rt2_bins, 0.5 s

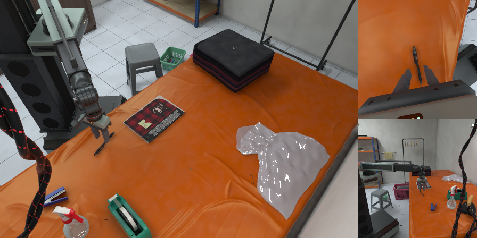R 348 -638 852, -1 0 -100, -89 46 1, 40. Camera 651 -1316 1778, 3 64 -77, 100 -4 0

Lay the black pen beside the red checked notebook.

0 128 128 167 128 128 128 163
